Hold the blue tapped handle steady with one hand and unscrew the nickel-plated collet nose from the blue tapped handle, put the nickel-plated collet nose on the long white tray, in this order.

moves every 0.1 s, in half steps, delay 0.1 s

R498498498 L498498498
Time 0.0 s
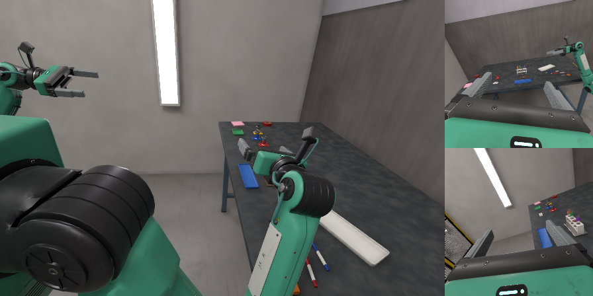C527 R530564376483507598596522515110e509641289 L398538423599507509506532405110e298606381

R498494498 L498494498
R498482498e500484502 L498482498e500484500
R500466498e498466502 L498466498e500468498
R498454498e502456500 L498454498e502456500
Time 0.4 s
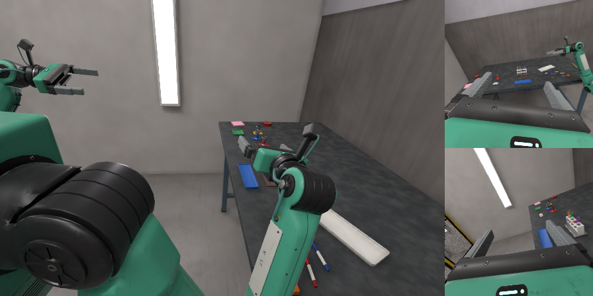C527 R530561376483507598596523515110e510640289 L398535423599507509506532405110e298605381

R498446498e511452504 L498446498e503452507
R498448498e511454504 L498448498e501454504
R498456498e502460500 L498458498e500460500
R498460498e498460500 L498460498e500462500
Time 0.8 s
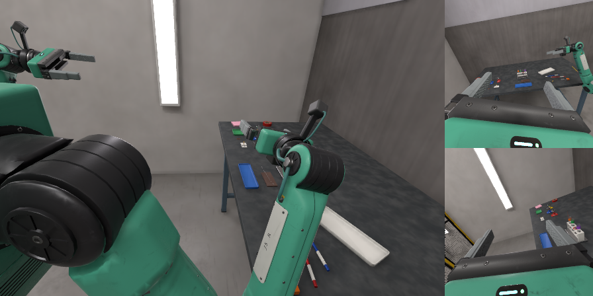C527 R530550376483507598596523515110e511630289 L398524423599507509506532405110e299594382

R498460498e498460500 L498460498e502462500
R498460498e498462502 L498460498e500462498
R498462498e496462501 L498462498e500464498
R498470498e488466498 L498470498e501468494
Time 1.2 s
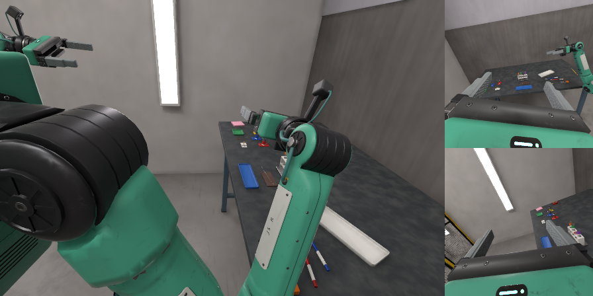C527 R530541376483507598596523515110e511621289 L398516423599507509506532405110e298585382

R498484498e489480496 L498484498e501484494
hold
hold
hold
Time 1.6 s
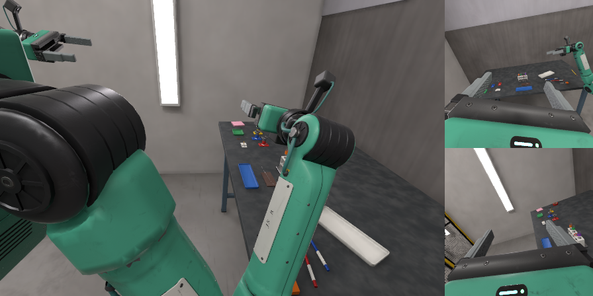C527 R530539376483507598596523515110e509616288 L398513423599507509506532405110e298581380

hold
R510518490493500497500
R524544480485500493495
R536564472478500490500
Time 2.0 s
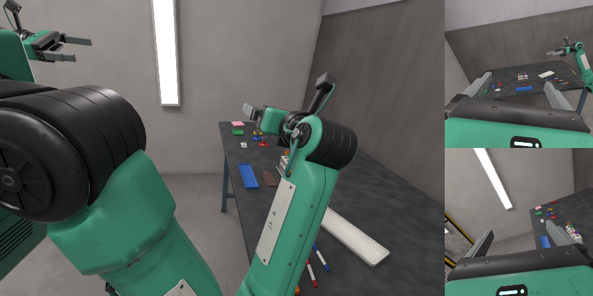C527 R532542375483511598597521514108e509616287 L398513423599507509506532405110e298581381

R543578467472500489493
R545586466470500488500
R545588466470500488491
R548588464470498488500e503488454
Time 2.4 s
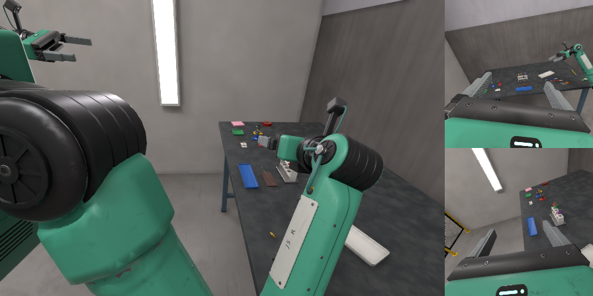C527 R541560368485533593598516510089e509614275 L398513423599507509506532405110e298581381

R548588462470498488489e504486458
R548588462470498488500e504484456
R546588462472498489486
R544586463474498489500
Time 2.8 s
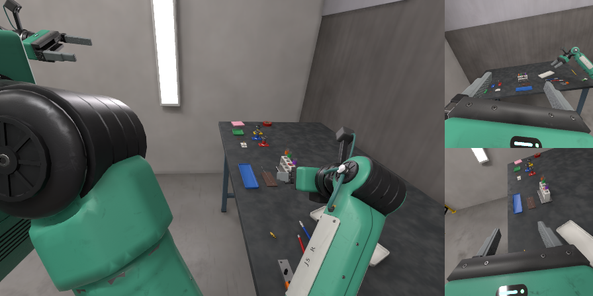C527 R552580360487554583599509509067e509611265 L398513423599507509506532405110e299581381

R546586462476498489476
R546584462479498492500
R546582460483498493489e494494478
R546576460489498492500e491498484
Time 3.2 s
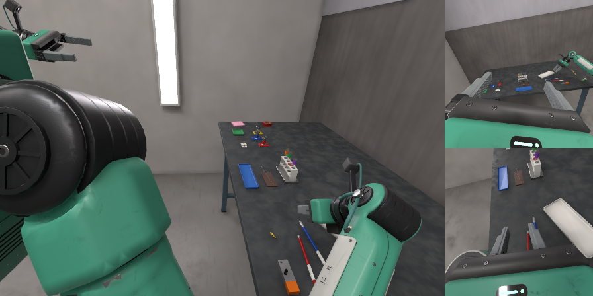C527 R563600352490568572599504510032e509608256 L398513423599507509506532405110e299581381

R544568463493500495500e492498486
R534558472493500495500e496498491
R521544486495500495500e498500498
R509524494496500497500e500500502
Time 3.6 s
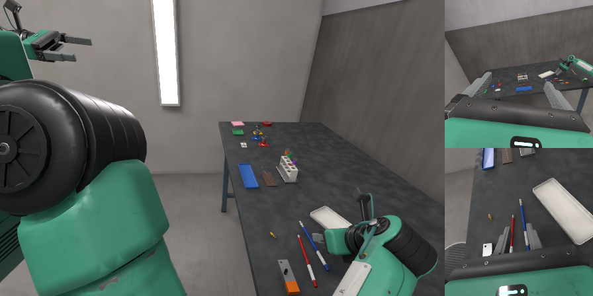C527 R571615345492573568599500511032e507608253 L398513423599507509506532405110e299581381

hold
hold
hold
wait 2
R496494499
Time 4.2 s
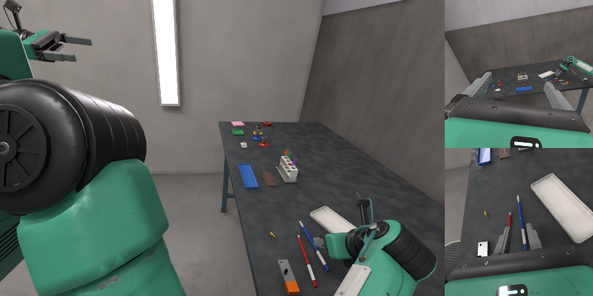C527 R572617344492574567599500511032e507608253 L398513423599507509506532405110e299581381

hold
R498496498
hold
hold
R499504514
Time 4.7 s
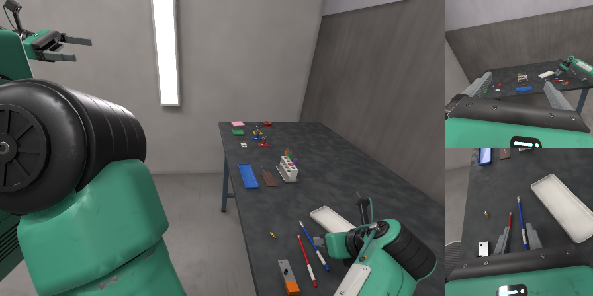C527 R572616344492574567599500511032e507608253 L398513423599507509506532405110e299581381

R500510531500500500495
R501518539
R501524539500502500492
R498528534
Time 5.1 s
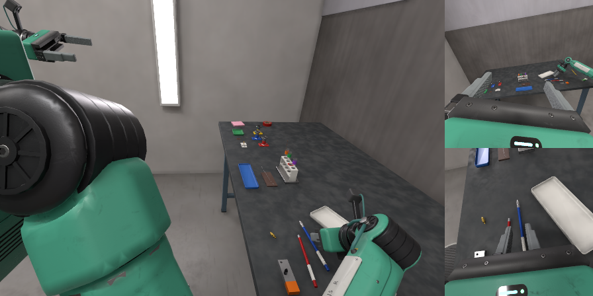C527 R572620351492574567599500511022e509608256 L398513423599507509506532405110e299581381

R497532526
R499532516
R499526508
R497520504e490510510
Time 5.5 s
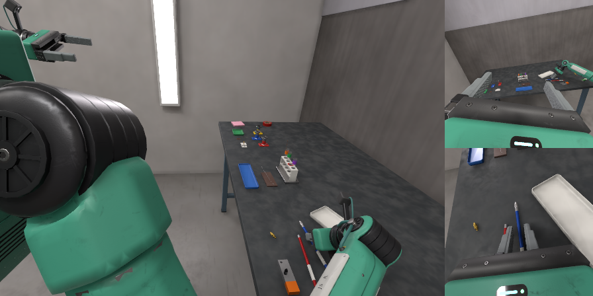C527 R572627357493574567599500511022e509610260 L398513423599507509506532405110e299581381

R498514500
R498508500
hold
R498500498500500500478
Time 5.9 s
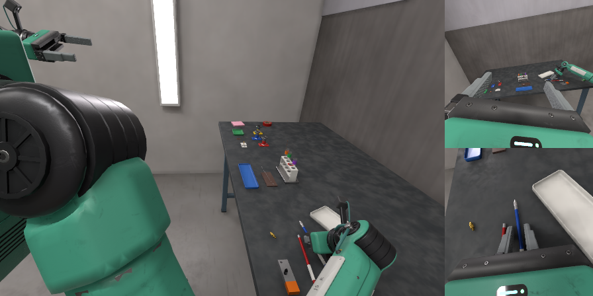C527 R572630357493574567599500510022e507611261 L398513423599507509506532405110e298581381

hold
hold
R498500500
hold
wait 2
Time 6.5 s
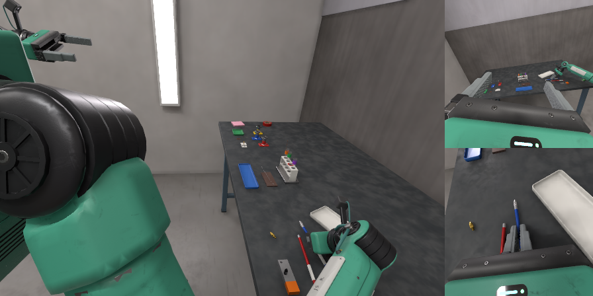C527 R572630357493574567599500510007e507611261 L398513423599507509506532405110e299581381

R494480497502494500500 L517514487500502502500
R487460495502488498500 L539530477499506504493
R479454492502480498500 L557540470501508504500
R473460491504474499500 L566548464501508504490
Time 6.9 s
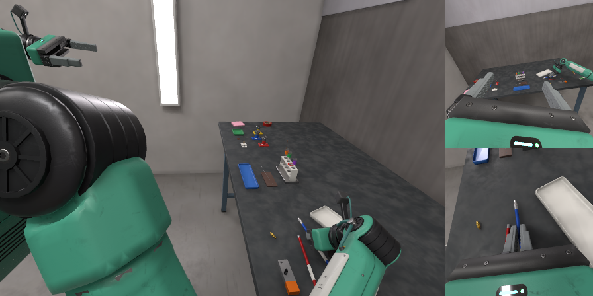C527 R570625357489573567599499517007e509610260 L404518420599509506503532405103e300583381

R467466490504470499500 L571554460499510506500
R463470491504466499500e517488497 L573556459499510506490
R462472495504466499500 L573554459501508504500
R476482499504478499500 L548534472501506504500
